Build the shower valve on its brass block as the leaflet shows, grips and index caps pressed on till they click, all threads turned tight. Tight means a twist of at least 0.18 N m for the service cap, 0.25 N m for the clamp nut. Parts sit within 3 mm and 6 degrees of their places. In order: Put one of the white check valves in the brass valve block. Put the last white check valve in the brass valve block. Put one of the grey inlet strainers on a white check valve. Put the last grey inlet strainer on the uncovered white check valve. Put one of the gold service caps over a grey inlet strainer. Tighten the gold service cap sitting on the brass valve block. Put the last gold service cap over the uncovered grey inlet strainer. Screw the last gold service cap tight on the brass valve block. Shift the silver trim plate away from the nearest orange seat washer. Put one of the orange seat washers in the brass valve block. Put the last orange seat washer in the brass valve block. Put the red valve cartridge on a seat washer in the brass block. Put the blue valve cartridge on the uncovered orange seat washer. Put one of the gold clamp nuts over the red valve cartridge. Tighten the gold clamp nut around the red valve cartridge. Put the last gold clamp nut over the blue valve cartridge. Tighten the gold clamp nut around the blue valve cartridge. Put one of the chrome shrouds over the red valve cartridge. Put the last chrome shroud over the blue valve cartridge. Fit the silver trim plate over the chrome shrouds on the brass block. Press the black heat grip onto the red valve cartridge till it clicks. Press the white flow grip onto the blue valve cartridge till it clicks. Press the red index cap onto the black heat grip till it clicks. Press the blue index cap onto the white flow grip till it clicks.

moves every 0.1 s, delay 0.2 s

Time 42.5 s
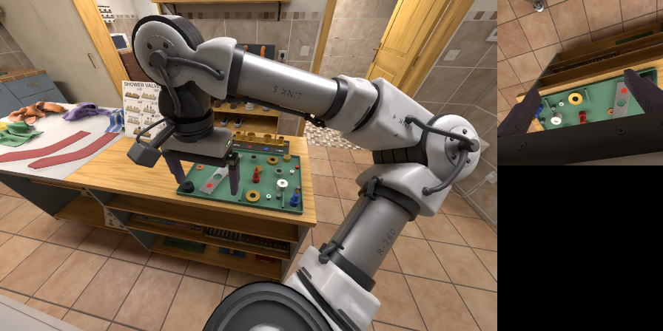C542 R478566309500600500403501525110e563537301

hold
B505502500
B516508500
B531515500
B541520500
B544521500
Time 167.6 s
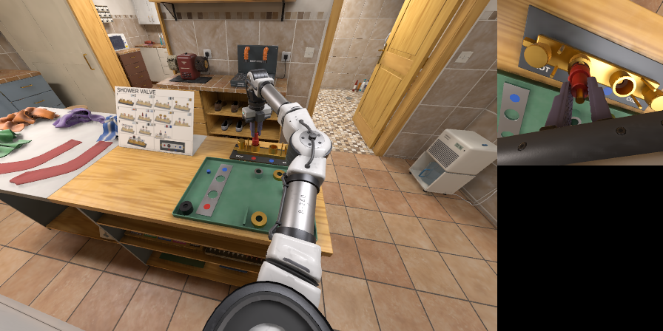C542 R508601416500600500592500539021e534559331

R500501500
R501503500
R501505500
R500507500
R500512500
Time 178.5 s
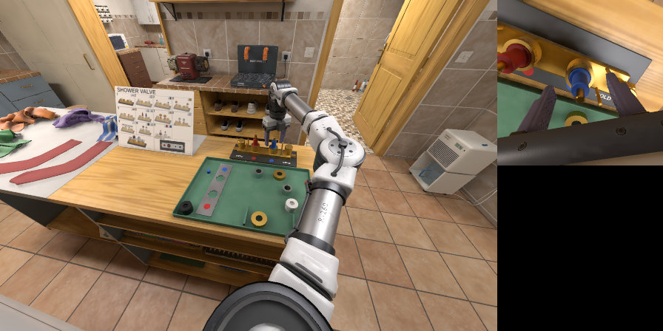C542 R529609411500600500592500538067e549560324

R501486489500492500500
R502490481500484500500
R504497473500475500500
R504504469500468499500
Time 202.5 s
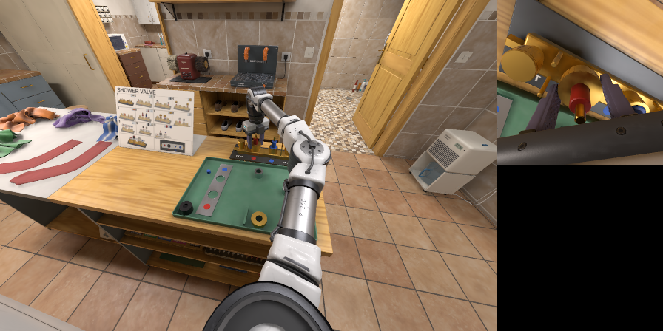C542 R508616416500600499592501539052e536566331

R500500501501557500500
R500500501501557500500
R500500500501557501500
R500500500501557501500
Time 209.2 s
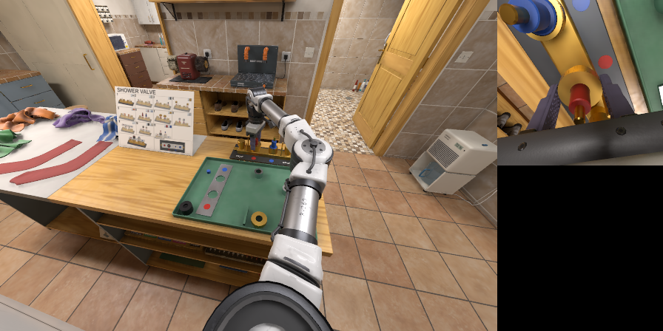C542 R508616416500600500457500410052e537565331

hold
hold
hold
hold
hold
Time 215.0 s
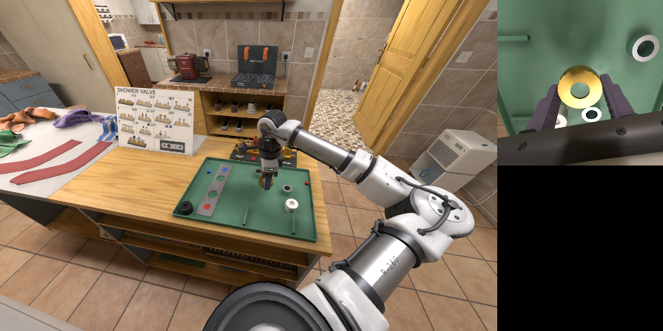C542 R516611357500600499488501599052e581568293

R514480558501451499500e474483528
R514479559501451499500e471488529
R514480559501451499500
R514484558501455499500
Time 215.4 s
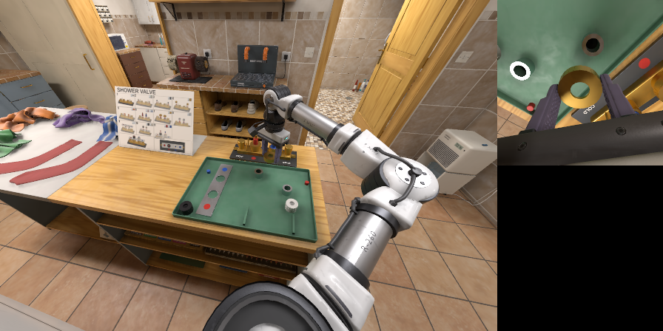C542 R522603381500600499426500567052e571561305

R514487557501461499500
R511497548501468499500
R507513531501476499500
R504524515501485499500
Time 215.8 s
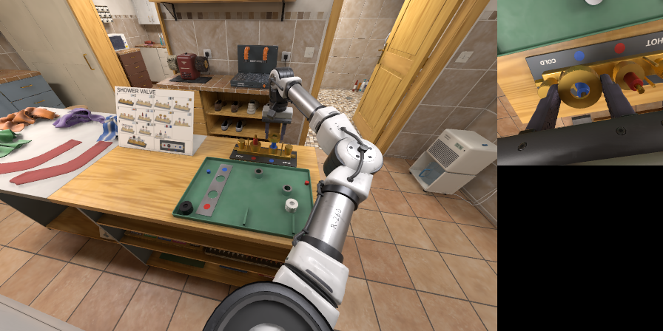C542 R527597405499600499401499512052e555559320

R502523505501493499500
R501516501
R501509500
hold
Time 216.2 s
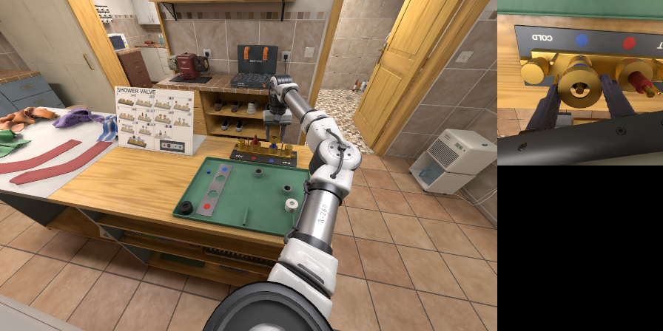C542 R529605411500600500400500493052e548562325

hold
R499500500
hold
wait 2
R499501499
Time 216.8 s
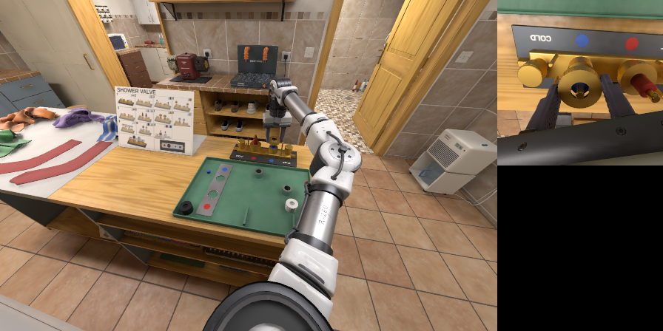C542 R529607411500600500400500493052e549564324

R499504499
R500507500
R500511500
R500515500
R500512500
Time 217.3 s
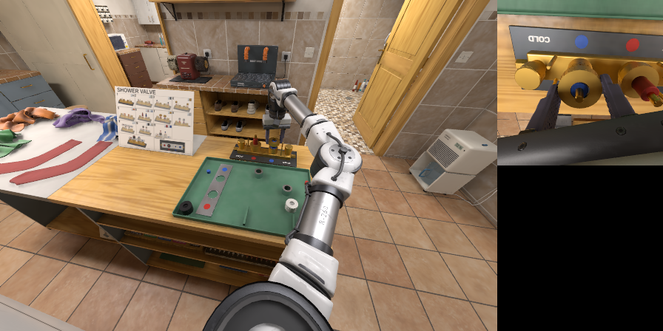C542 R529609411500600500400500493052e550564324

R500507500
R500504500
R500504500
hold
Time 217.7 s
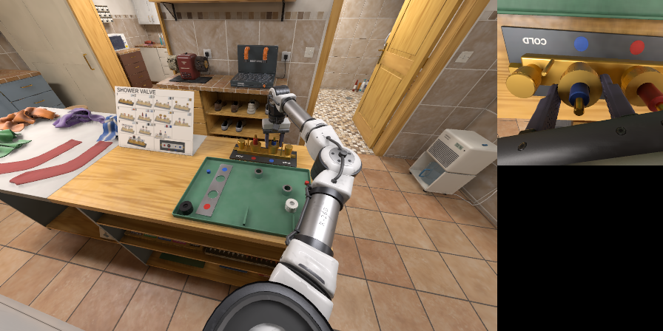C542 R528613411500600500400500493052e550567324

hold
R501503500500523501500
R502503500500546501500
R502503500500557501500
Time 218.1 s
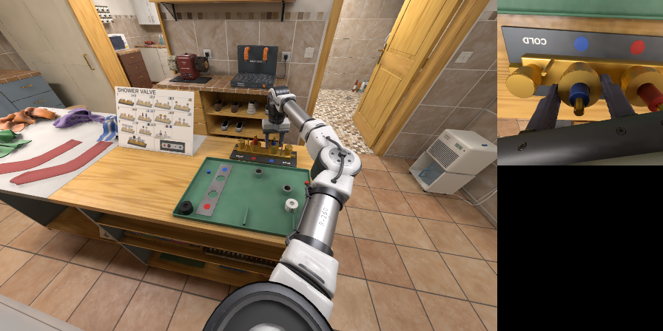C542 R528613411500600501400500496052e550567324

R500500501500557501500
R500498501501557501500
R499498500501553501500
R499498500501534501500
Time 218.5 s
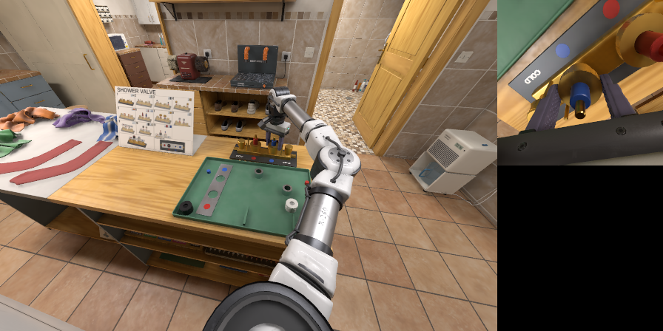C542 R529614411500600499428501570052e550567324

R499498500501509500500
R500498500501479500500
R500498500501456500500
R500498500500445500500
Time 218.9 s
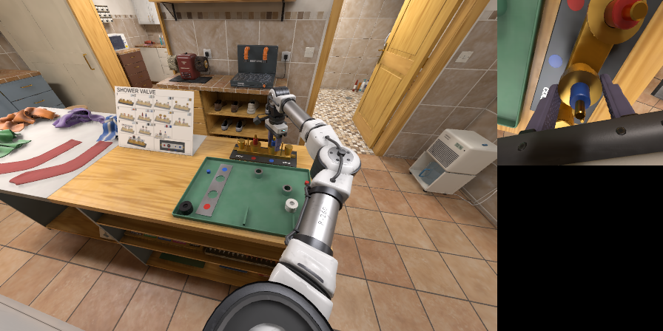C542 R529614411501600499457501590052e550566324

R501498500500443500500
R500498500500443500500
R500498500500447499500
R500499500499466499500
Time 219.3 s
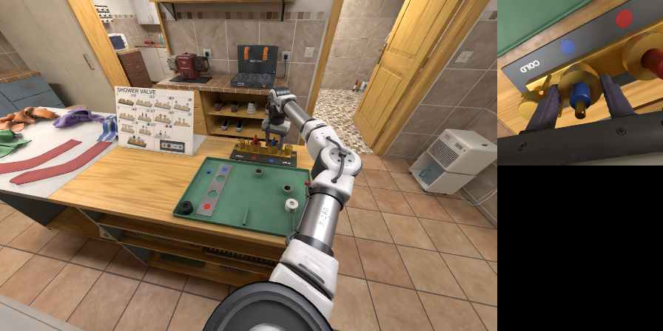C542 R529614411500600500406500533052e551567324

hold
hold
hold
R500501500
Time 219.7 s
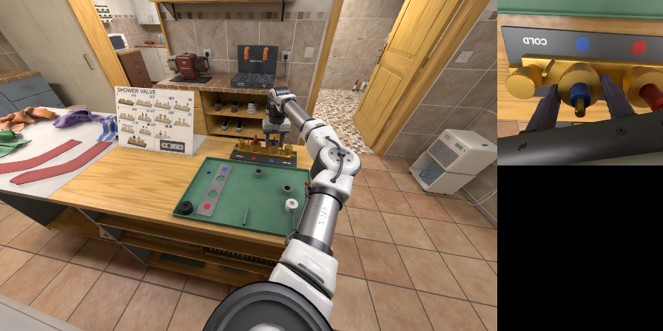C542 R529614411500600500400500493052e550567324

R500502500500504500500
R500502500501523500500
R500501500501543501500
R500501500500554501500
R500501500500556501500
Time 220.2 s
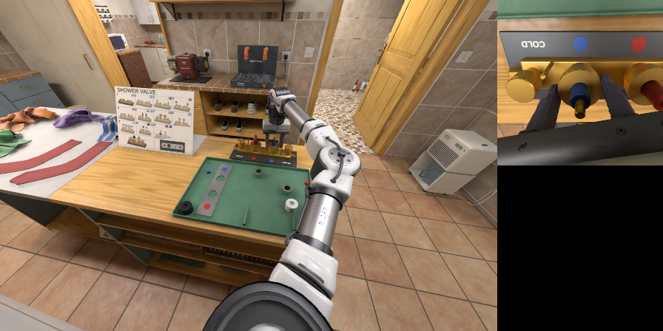C542 R529614411500600500400500507052e550567324

R500501500501557501500
R500501500501557501500
R500501500501557501500e502505499
R500501500501557501500
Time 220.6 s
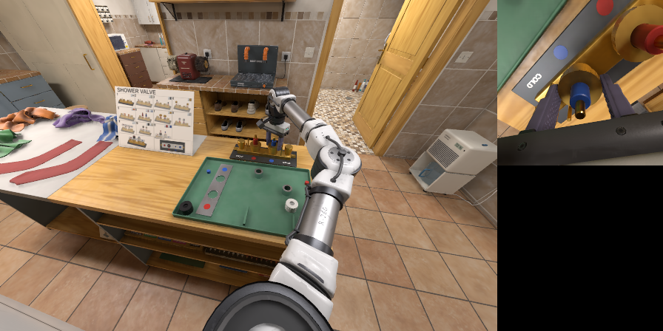C542 R529615411500600500436501577052e550566324

R500501500502556501500
R500501500502556501500
R500501500502557501500
R500501500502557501500
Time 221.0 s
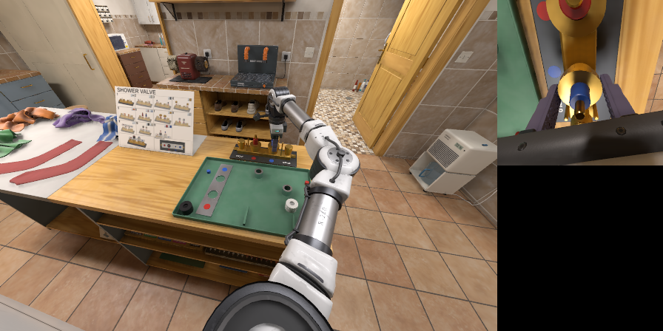C542 R529615411500600499513501599052e550567325

R500501500501557500500
R500501500501557500500
R500501500501557500500
R500501500501556500500
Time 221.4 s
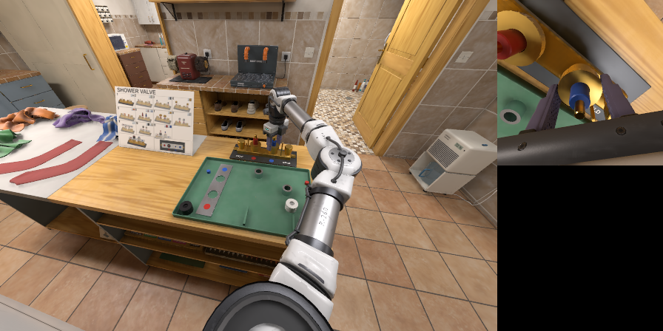C542 R529615411499600500582501557052e550567324

R500501500500556500500
R500501500500557500500
R500501500501557501500
R500501501501557501500
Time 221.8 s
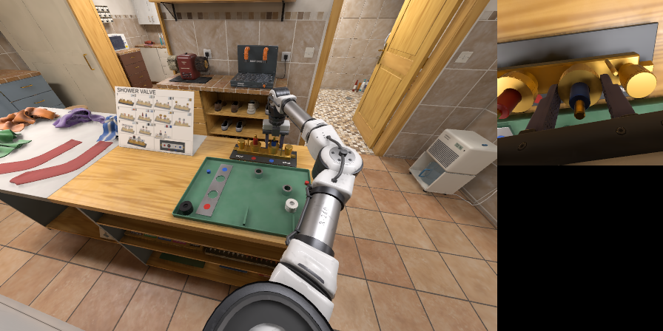C542 R529615411500600500598500479052e551566324

R500501501501557501500
R500501501501557501500
R500501501501556501500
R500501501502556501500
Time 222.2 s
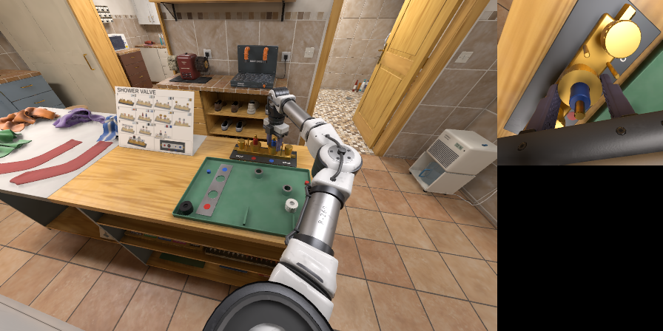C542 R529615411501600499550499413052e550565324

R500501501502557501500
R500501501502557501500
R500501500502557501500
R500501500502553500500
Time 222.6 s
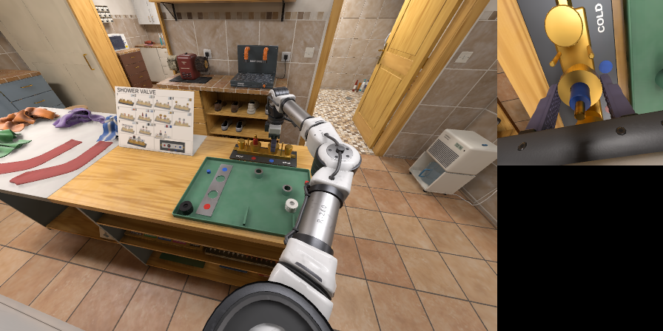C542 R529615411500600499470499405052e550564324

R500501500501533500500
R500501500501513499500
hold
hold
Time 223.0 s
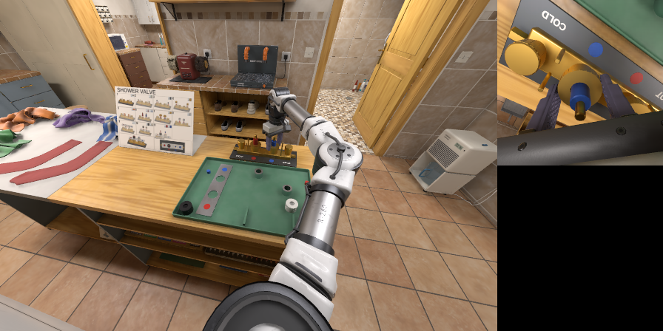C542 R529615411499600499416499446052e550563324

R500501500501499499510
R500501500501499499506
hold
hold
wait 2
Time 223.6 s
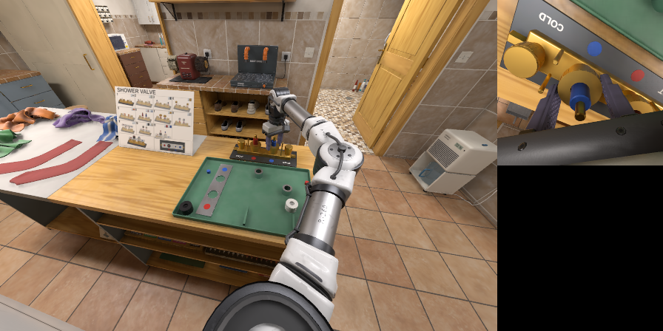C542 R529615411499600500414499448057e550563324

R501499500500496500500
R501500500500477500500
R500500500499456500500
R500500500499445499500
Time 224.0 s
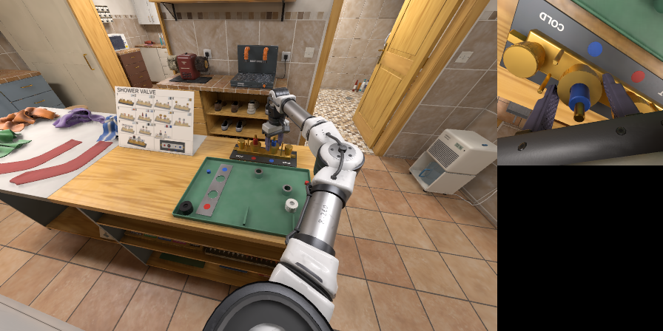C542 R529615411500600500416500446058e550563324

R500500500500443499500
R500500500500443499500
R500500500500443499500
R499500500500443499500
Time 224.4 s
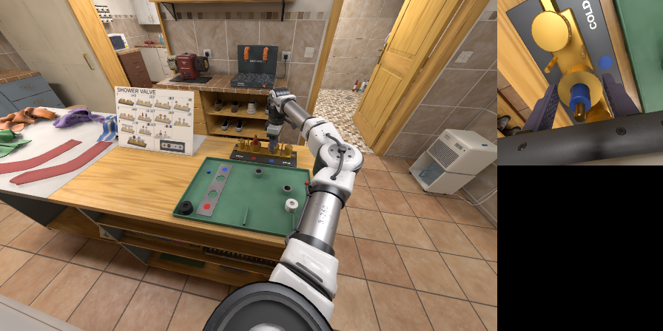C542 R529615411500600500472500404058e551564324

R500500500499443499500
R500500500499443499500
R500500500499443500500
R500500500500443500500
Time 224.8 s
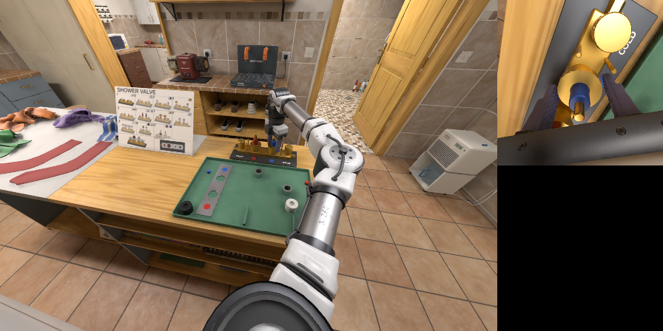C542 R529615411500600500553500415058e551565324

R500500500500443499500
R500500500500443499500
R500500500499443499500
R500501500499443499500
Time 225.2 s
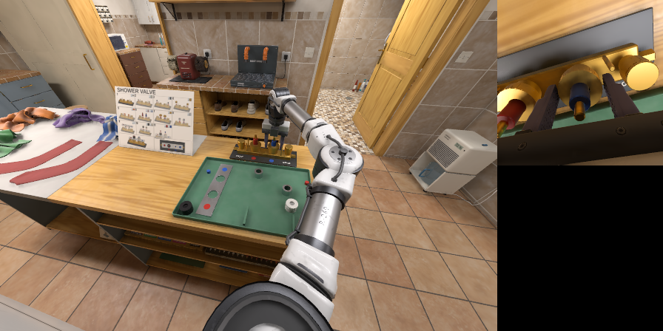C542 R529615411500600500598500482058e551565324

R500500500500443500500
R500500500500443500500
R500500500500444499500
R500500500499443499500
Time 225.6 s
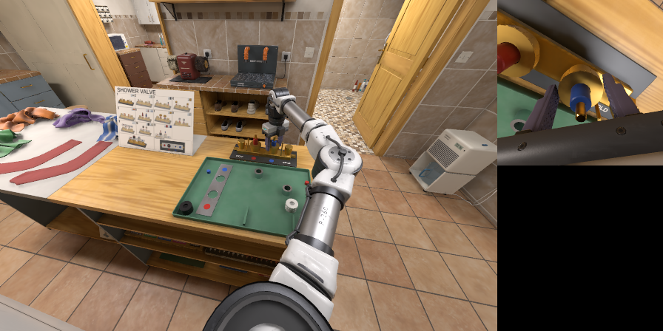C542 R529615411500600500579500561058e551566324

R500500500499443499500
R500500500500443499500
R500500500500443499500
R500500500499443499500
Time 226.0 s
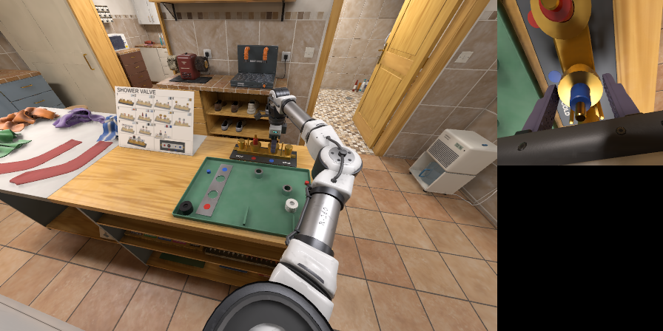C542 R529615411500600500509500600058e551566324

R500500501499443499500
R500500501499443500500
R500500500499443500500
R500500500500443499500
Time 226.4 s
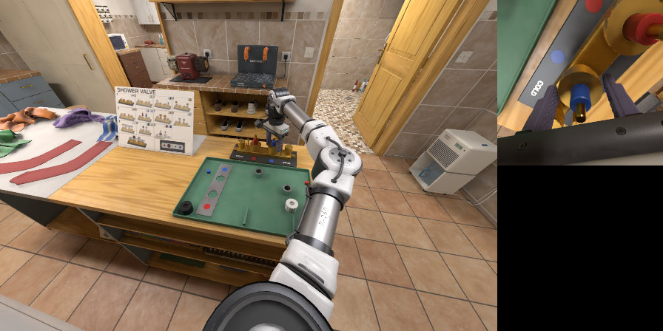C542 R529615411500600500432500573058e551567324

R500500500500447499500
R500500500500467500500
R500500500500488500500
R500500500500498500500
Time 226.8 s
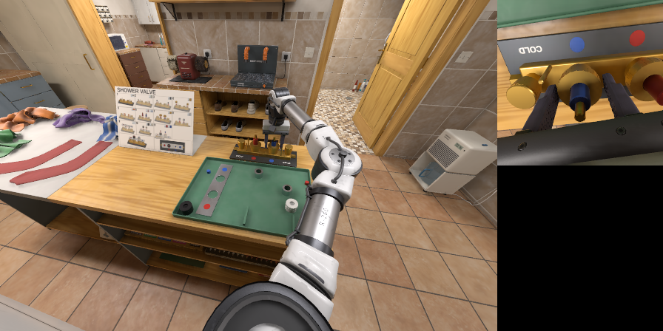C542 R529615411500600500400500501058e551567324

hold
hold
R500501500500500500460
R500501500500500500460
R500500500500500500460
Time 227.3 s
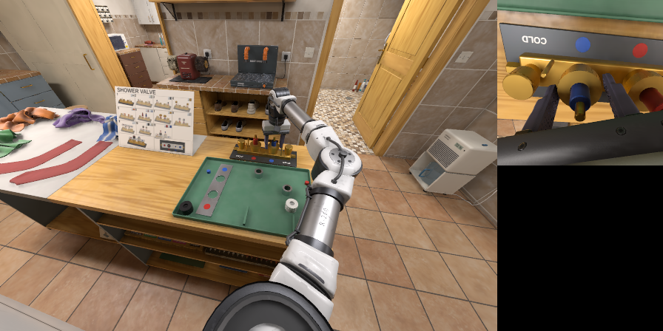C542 R529615411500600500401500489058e551567324

hold
R500500500500500500460
R500500500500500500490
R500500500500504500490
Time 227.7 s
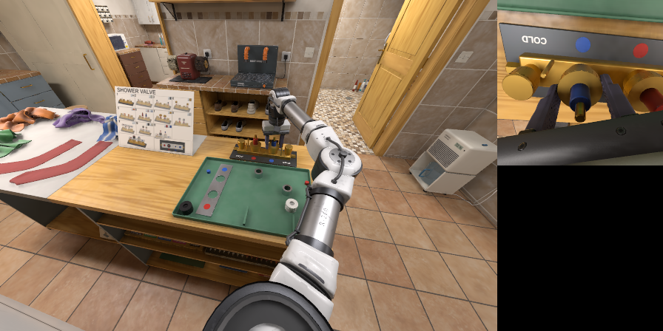C542 R529615411500600500401500489053e551567324

R500500500500523500490
R500500500500544500500e499503501
R500500500500555501500
R500500500500557501500
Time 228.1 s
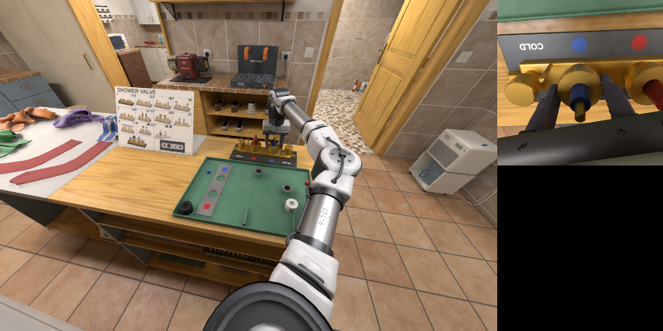C542 R529615411500600500401500512053e551567324

R500500500501557501500
R500500500501557501500
R499500500501557501500
R499500500502557501500
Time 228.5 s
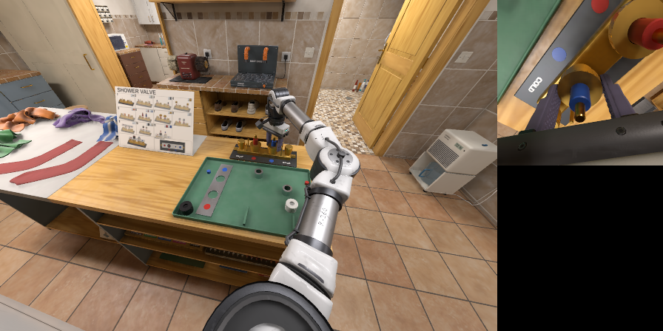C542 R529616411501600499442501581053e550568324

R499500500502557501500
R500500500502557501500
R500500500502557501500
R500500501502557500500
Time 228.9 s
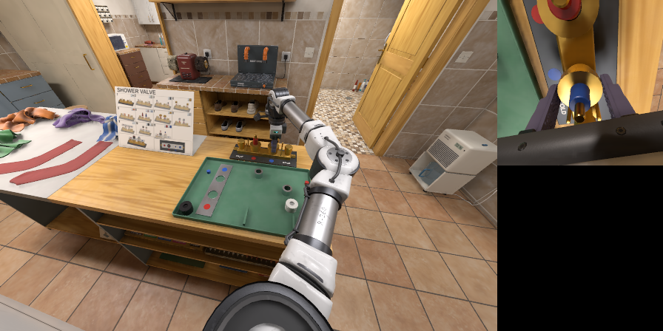C542 R529616411500600498521502598053e550567325

R500500501502557500500
R500500501502557500500
R500500501502557499500
R500500501501557499500
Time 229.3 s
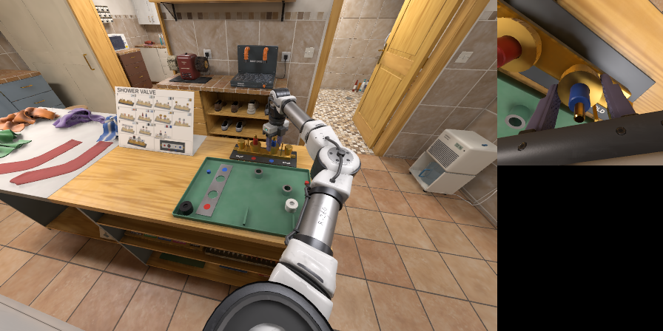C542 R529616411499600499587501550053e550567324

R500500501501557500500
R500500501501557500500
R500500501501557500500
R500500501501557500500
